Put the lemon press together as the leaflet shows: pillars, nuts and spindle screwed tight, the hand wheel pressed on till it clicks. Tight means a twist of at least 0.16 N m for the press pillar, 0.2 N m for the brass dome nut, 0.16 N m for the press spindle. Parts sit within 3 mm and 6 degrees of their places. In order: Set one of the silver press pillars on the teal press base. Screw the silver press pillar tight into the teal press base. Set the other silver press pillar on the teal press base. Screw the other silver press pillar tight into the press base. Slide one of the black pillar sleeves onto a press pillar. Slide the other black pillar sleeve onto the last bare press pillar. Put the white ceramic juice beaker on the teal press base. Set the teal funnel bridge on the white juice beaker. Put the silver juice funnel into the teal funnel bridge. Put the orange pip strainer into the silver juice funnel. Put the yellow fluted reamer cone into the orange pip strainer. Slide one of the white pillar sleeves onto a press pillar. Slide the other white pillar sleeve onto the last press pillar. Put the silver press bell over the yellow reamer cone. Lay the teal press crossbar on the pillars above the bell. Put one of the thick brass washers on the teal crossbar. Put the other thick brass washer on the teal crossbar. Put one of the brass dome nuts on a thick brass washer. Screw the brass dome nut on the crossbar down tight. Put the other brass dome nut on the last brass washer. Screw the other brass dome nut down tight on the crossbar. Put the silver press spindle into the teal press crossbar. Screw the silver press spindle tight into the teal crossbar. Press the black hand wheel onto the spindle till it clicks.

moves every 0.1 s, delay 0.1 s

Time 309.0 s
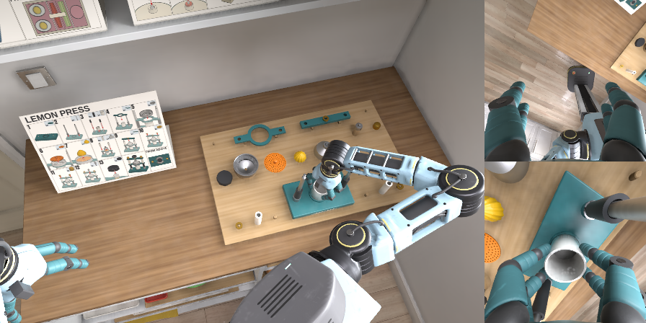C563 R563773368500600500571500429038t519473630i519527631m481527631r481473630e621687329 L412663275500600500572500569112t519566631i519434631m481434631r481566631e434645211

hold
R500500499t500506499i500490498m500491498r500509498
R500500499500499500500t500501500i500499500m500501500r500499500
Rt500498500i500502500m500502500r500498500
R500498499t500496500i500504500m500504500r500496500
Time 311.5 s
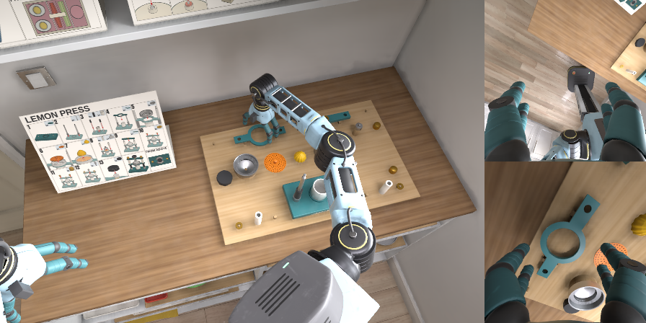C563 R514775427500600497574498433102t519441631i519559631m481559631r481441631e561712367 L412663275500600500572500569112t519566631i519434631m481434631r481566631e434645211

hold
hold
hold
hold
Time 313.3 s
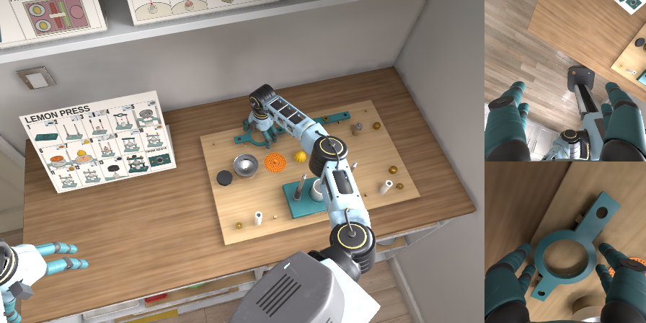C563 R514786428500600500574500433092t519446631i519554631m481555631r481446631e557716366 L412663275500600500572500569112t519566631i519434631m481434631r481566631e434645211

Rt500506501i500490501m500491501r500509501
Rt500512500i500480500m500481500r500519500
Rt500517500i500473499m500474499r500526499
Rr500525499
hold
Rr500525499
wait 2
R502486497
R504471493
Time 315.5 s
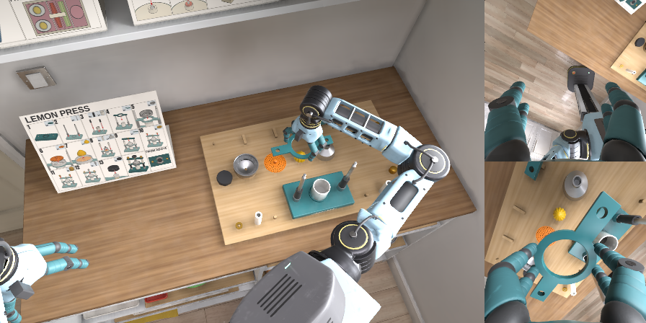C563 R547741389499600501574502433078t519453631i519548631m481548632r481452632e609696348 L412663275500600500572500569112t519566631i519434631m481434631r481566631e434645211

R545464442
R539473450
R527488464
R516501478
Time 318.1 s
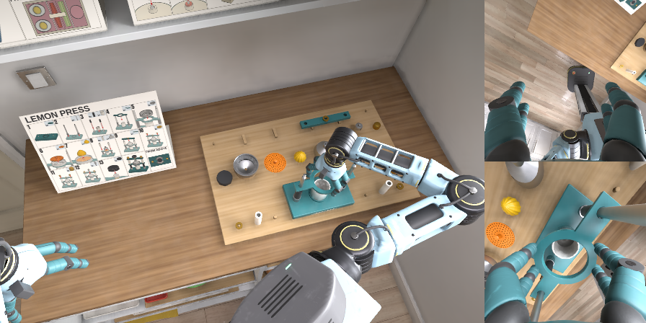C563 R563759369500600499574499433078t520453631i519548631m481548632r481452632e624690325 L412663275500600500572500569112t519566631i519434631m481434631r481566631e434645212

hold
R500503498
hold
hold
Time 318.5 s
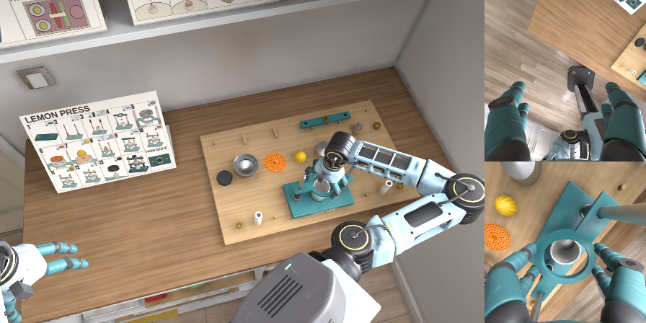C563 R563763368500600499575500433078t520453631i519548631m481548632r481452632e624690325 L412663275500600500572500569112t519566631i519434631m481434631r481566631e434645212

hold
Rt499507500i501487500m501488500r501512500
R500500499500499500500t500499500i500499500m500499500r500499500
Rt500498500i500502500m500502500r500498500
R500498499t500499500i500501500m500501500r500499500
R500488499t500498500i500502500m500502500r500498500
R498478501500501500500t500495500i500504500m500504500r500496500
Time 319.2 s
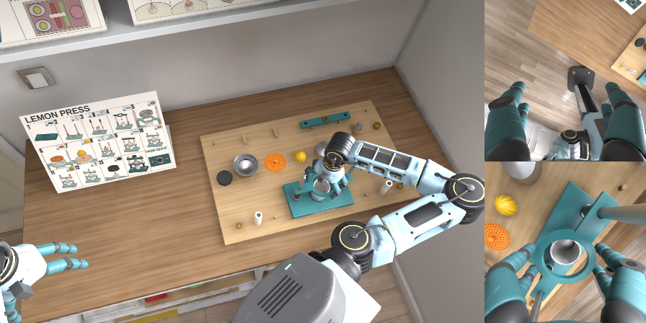C563 R563763368500600499575500434083t520451631i519550631m481550631r481450631e624690325 L412663275500600500572500569112t519566631i519434631m481434631r481566631e434645212

R492473512t500490500i500509500m500510500r500491500
R483475526t499492500i500507500m500507500r500494500
R468482541500501500500t499496500
R454489552500502500500i500501500
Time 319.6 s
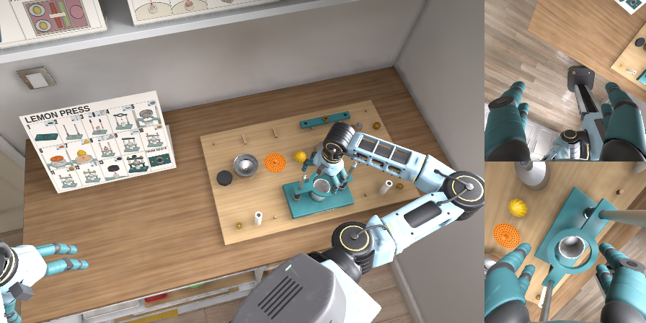C563 R560755373500600499574500433099t519442631i519558631m481558631r481443631e623690328 L412663275500600500572500569112t519566631i519434631m481434631r481566631e434645212

R441496554
R431502550501502500500
R423507540501502500500
R418513530e433526552
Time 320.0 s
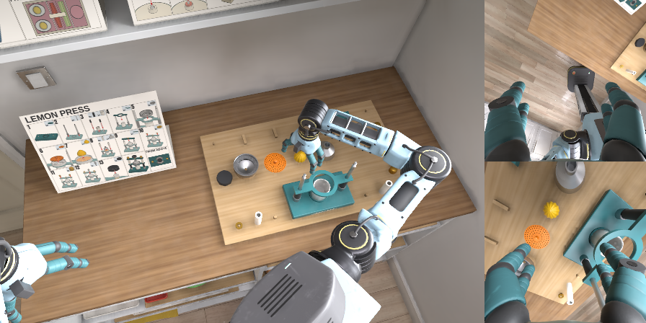C563 R543754389500600498573498432100t519442631i519558631m481558631r481443631e610697347 L412663275500600500572500569112t519566631i519434631m481434631r481566631e434645212

R416519519502503501500e429521544
R416524509e429520535
R420532499502502500500e432520526
R429538492502502500500
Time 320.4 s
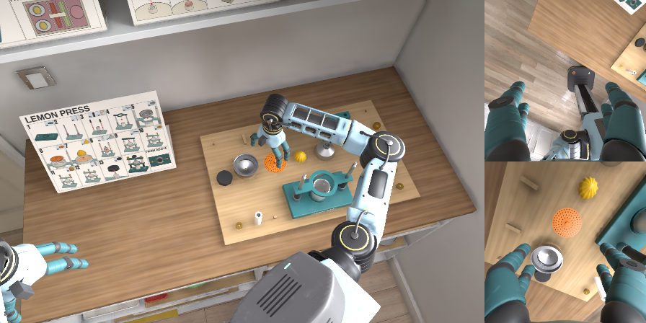C563 R517760396500600498571498430100t519442631i519558631m481558631r481443631e589704362 L412663275500600500572500569112t519566631i519434631m481434631r481566631e434645211

R449541491
R470539492
R486528495
hold
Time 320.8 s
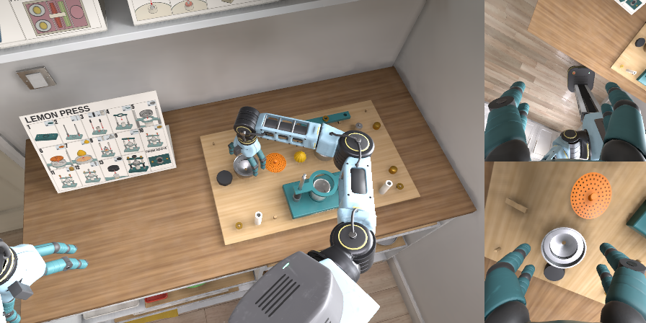C563 R501772393501600499570498429100t519442631i519558631m481558631r481443631e573710366 L412663275500600500572500569112t519566631i519434631m481434631r481566631e434645211

hold
hold
hold
hold
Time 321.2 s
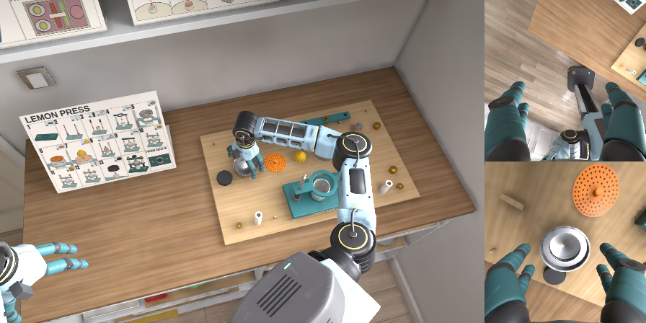C563 R500775393500600499570499429100t519442631i519558631m481558631r481443631e572712366 L412663275500600500572500569112t519566631i519434631m481434631r481566631e434645211

R501500499
hold
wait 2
R501507500
R502514500
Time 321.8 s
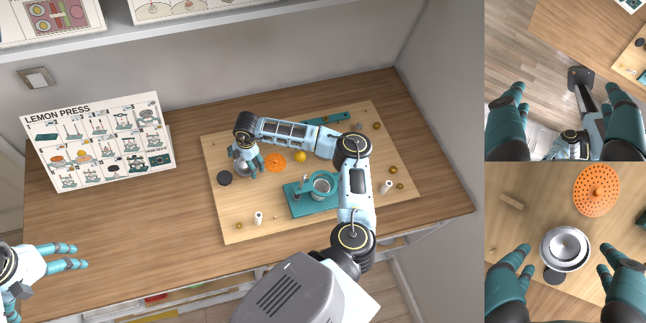C563 R501775393500600500570500429100t519442631i519558631m481558631r481443631e572712366 L412663275500600500572500569112t519566631i519434631m481434631r481566631e434645211

R502519500
R502519500
R501513499
hold
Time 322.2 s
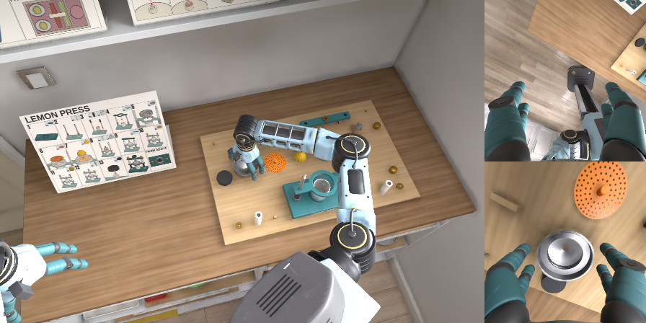C563 R501780393500600499570499429100t519442631i519558631m481558631r481443631e572713366 L412663275500600500572500569112t519566631i519434631m481434631r481566631e434645211

hold
Rt500505500i500495500m500495500r500505500
Rt500512500i500488500m500489500r500511500
hold
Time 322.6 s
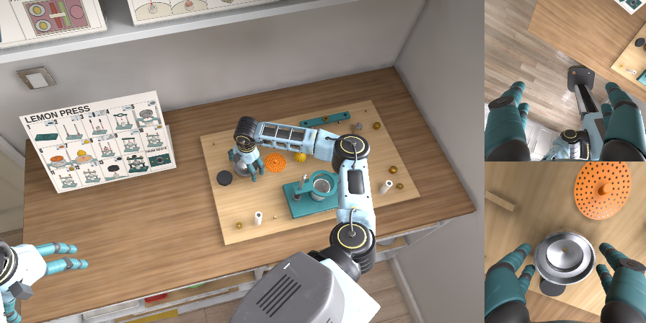C563 R501782393500600499570499429095t519445631i519556631m481556632r481445632e571714366 L412663275500600500572500569112t519566631i519434631m481434631r481566631e434645211

Rt500506500i500494500m500494500r500505500
Rt500502500i500495500m500496500r500504500
Rt500507501i500488501m500489501r500512501
Rt500512500i500480500m500480500r500520500
Rt500512500
Ri500481500
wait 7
R501488499
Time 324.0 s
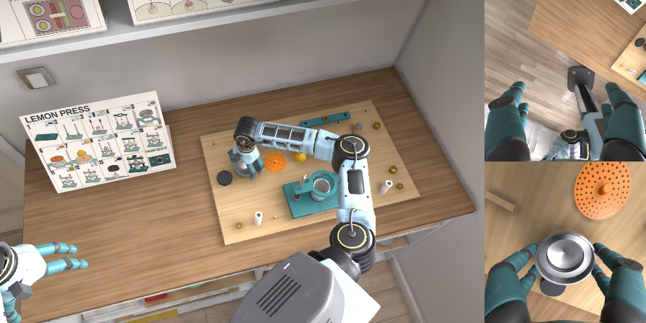C563 R501782393500600499570499429076t519454631i519546632m481546632r481454632e571714366 L412663275500600500572500569112t519566631i519434631m481434631r481566631e434645211

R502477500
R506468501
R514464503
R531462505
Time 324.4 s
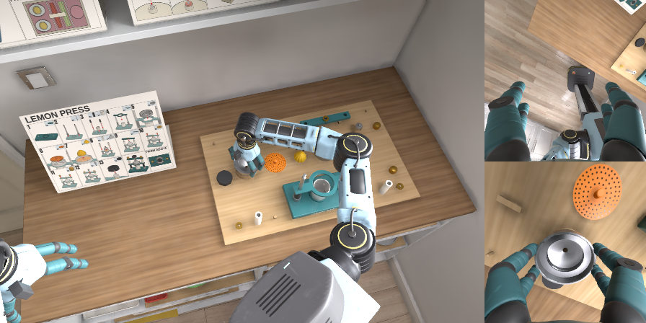C563 R502775394500600500570500429076t519454631i519546632m481546632r481454632e573712366 L412663275500600500572500569112t519566631i519434631m481434631r481566631e434645211

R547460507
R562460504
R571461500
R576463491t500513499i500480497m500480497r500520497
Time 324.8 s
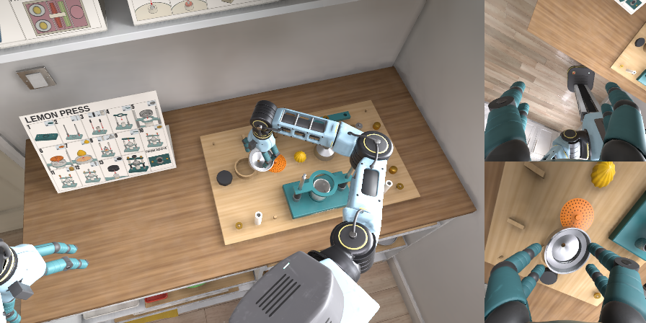C563 R516764396500600500570500429058t519461631i519535632m481536632r481464632e583707364 L412663275500600500572500569112t519566631i519434631m481434631r481566631e434645211

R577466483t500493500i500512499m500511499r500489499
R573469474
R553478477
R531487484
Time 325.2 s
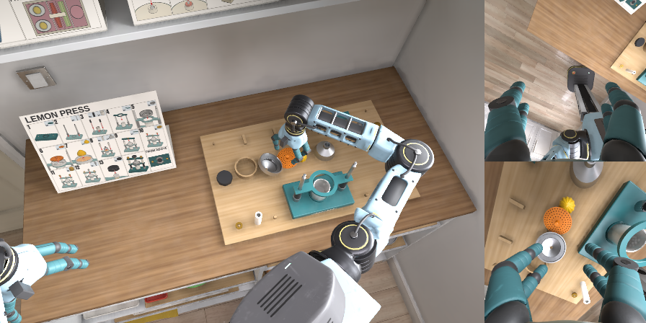C563 R538753392499600501570501429065t519458632i519539631m481539631r481461631e603700354 L412663275500600500572500569112t519566631i519434631m481434631r481566631e434645211

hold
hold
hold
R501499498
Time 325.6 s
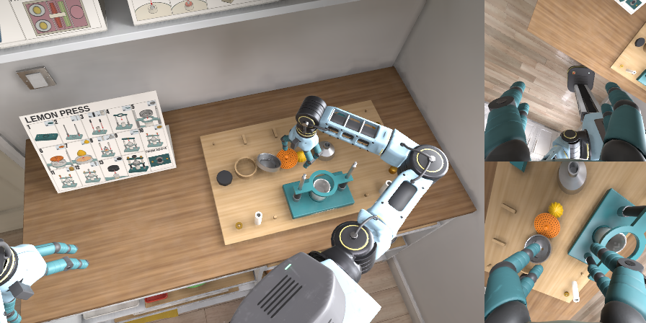C563 R543751389500600500570500429071t519456631i519544631m481543631r481457631e609697349 L412663275500600500572500569112t519566631i519434631m481434631r481566631e434645211

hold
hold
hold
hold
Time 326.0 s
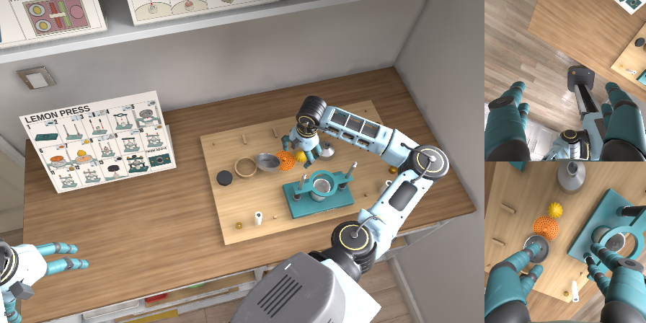C563 R544751389500600500570500429071t519456631i519544631m481544631r481456631e609697348 L412663275500600500572500569112t519566631i519434631m481434631r481566631e434645211

R493501502499498501500t500491500i500508500m500509500r500491500
R486504505497496504500t500484500i500516500m500517500r500483500
R476512509491489508500m500515500r500485500
R468522513485483513500
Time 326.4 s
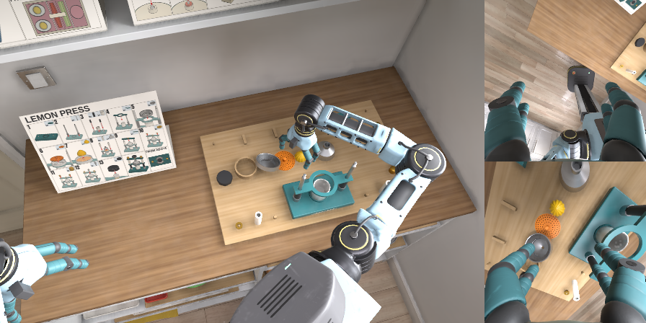C563 R541752390498600498572500431092t519445632i519553631m481554631r481446631e608697350 L412663275500600500572500569112t519566631i519434631m481434631r481566631e434645211

R462531516479476516500
R458538518476473518500
R459540518476474516500
R463539515478477514500
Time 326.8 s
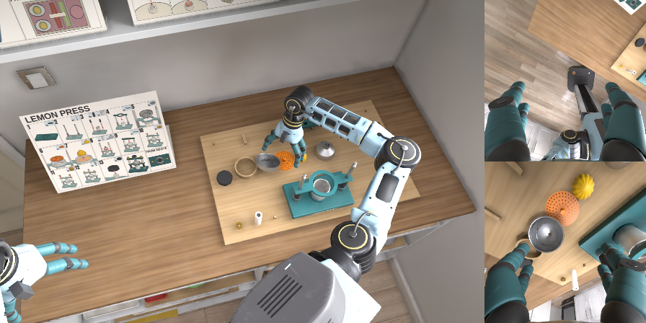C563 R530761395487595473587498450103t519440631i519560631m481560631r481440631e597703358 L412663275500600500572500569112t519566631i519434631m481434631r481566631e434645211

R473537509485484509500
R483532504491490506500
R492522500
R497512499
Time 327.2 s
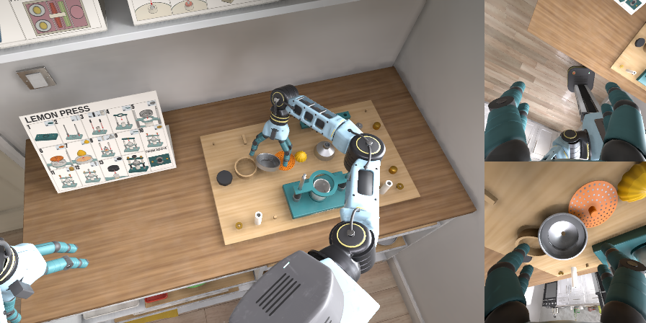C563 R521772398484588454594499466103t519440631i519560631m481560631r481440631e580711364 L412663275500600500572500569112t519566631i519434631m481434631r481566631e434645211

R499505499501500500500
hold
R500500499
hold
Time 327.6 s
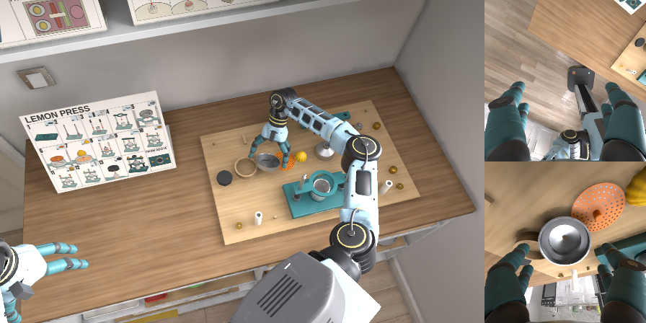C563 R521774398484587454594500467103t519440631i519560631m481560631r481440631e578713365 L412663275500600500572500569112t519566631i519434631m481434631r481566631e434645211

hold
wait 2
R500508500500501500500
R500517501
R500523501
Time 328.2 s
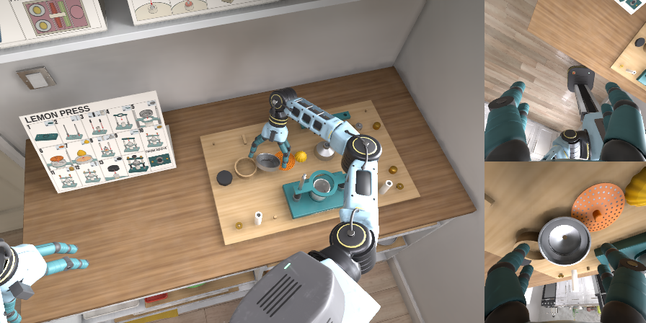C563 R521775398484588454594500467103t519440631i519560631m481560631r481440631e578713365 L412663275500600500572500569112t519566631i519434631m481434631r481566631e434645211

R501523500
R501516499
hold
hold
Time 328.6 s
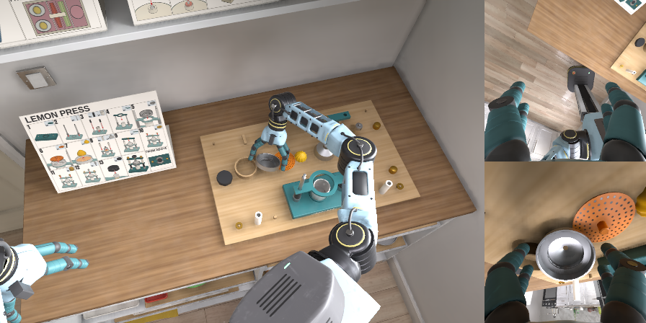C563 R521782398484587454594500466103t519440631i519560631m481560631r481440631e576715365 L412663275500600500572500569112t519566631i519434631m481434631r481566631e434645211

Rt500505500i500494500m500494500r500506500
Rt500511500i500488500m500488500r500512500
Rt500511500i500488500m500488500r500512500
Rt500510500i500489500m500489500r500511500
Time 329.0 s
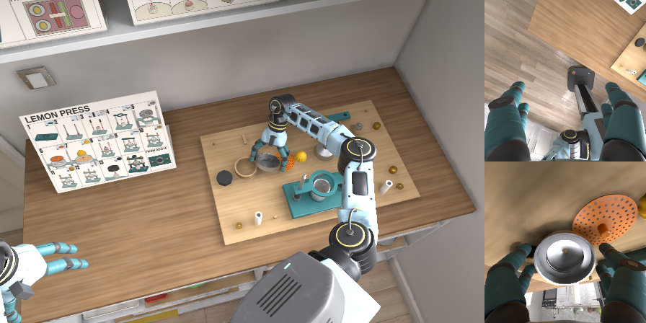C563 R521783398484588454594500466093t519445632i519555631m481555631r481445631e576715364 L412663275500600500572500569112t519566631i519434631m481434631r481566631e434645211

R500499499t500502500i500495501m500495501r500505501
Rt500506500i500488500m500488500r500512500
Rt500512500i500481500m500479500r500520500
Rt500513500i500480499m500478499r500522499
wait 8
R501488499
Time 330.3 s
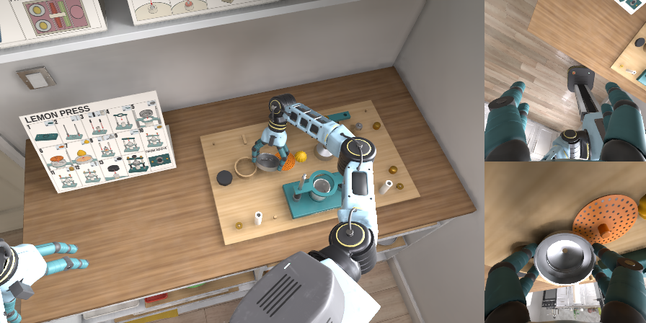C563 R521783398484588454594500466075t519454631i519545631m481547631r481453631e576715364 L412663275500600500572500569112t519566631i519434631m481434631r481566631e434645211

R504476499501501500500
R514462501503503499500
R527453501506506498500
R542449499510510496500
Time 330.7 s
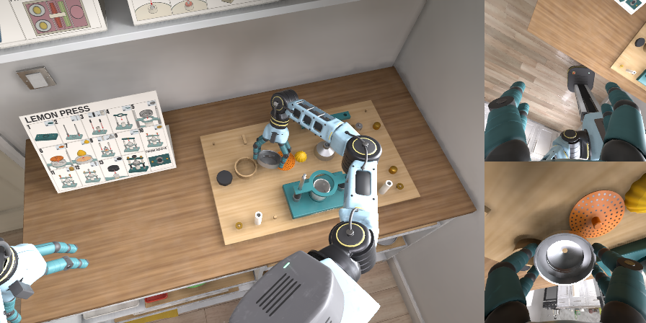C563 R523776399484588456593500465075t519454631i519545631m481547631r481453631e579713364 L412663275500600500572500569112t519566631i519434631m481434631r481566631e434645211

R553448494513514494500
R561450486515516492500
R563453478516517490500
R561457466516517489500
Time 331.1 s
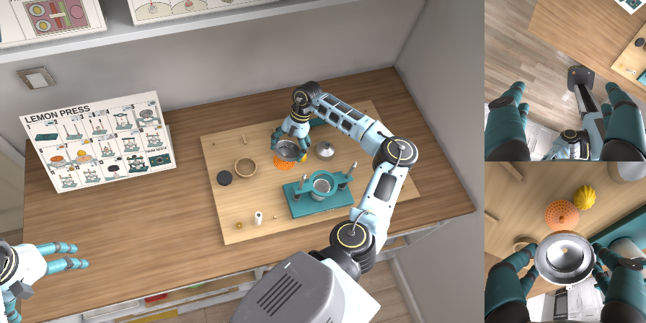C563 R539760398484595472588501452075t519454631i519545631m481547631r481453631e596704358 L412663275500600500572500569112t519566631i519434631m481434631r481566631e434645211

R556461456515517488500e556469442
R549467444514516488500
R541475437513516488500
R530486436510513490500
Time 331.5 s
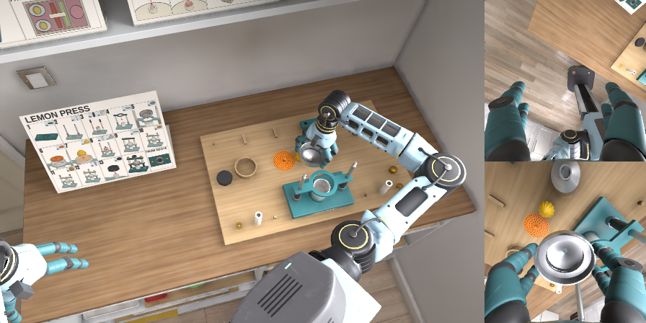C563 R556749386492599491577501437075t519454631i519545631m481547631r481453631e615693341 L412663275500600500572500569112t519566631i519434631m481434631r481566631e434645211

R520497443507510492500
R511508459
R506516475
R502514488
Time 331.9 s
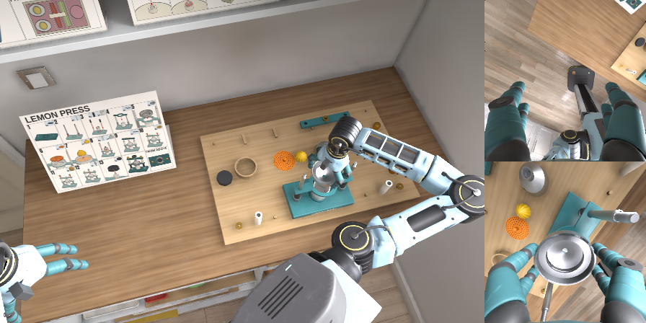C563 R563748370500600501570501429075t519454631i519545631m481547631r481453631e624687324 L412663275500600500572500569112t519566631i519434631m481434631r481566631e433645211

R501509495
hold
hold
hold
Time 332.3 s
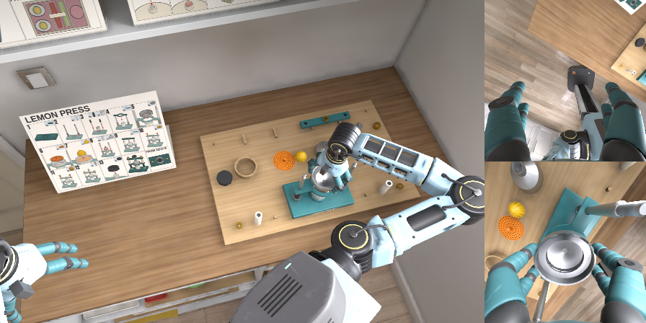C563 R563751368500600500570500429075t519454631i519545631m481547631r481453631e624687323 L412663275500600500572500569112t519566631i519434631m481434631r481566631e433645211

hold
hold
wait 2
R501503498
R501507498
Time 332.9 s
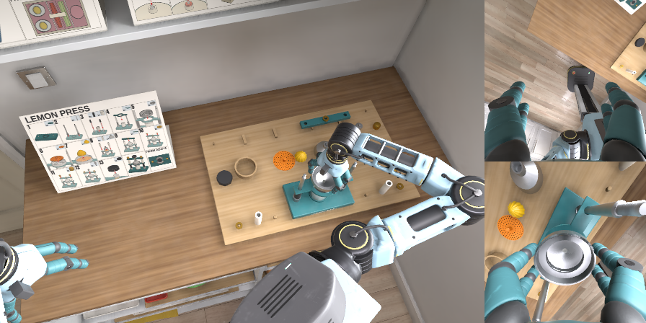C563 R563751368500600500570500429075t519454631i519545631m481547631r481453631e624687323 L412663275500600500572500569112t519566631i519434631m481434631r481566631e433645211

R501511499
R500512499
R500513499
R500513499
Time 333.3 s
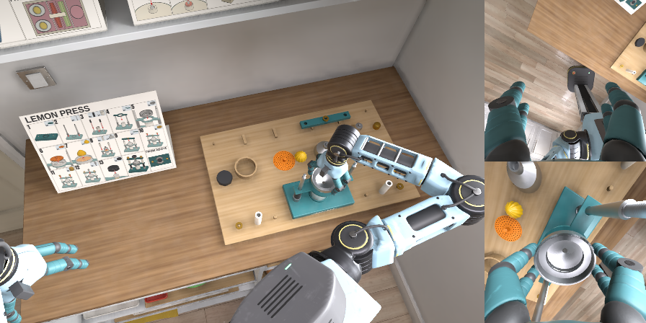C563 R563754368500600500570500429075t519454631i519545631m481547631r481453631e624686323 L412663275500600500572500569112t519566631i519434631m481434631r481566631e433645211

R501513499
R501512499
hold
hold
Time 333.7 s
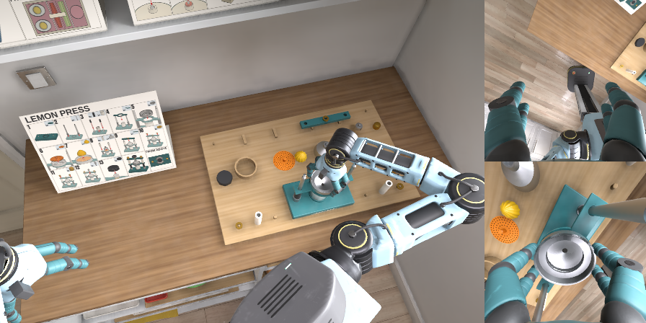C563 R563759368500600500570500429075t519454631i519545631m481547631r481453631e623686324 L412663275500600500572500569112t519566631i519434631m481434631r481566631e433645211

R500501499
hold
hold
hold
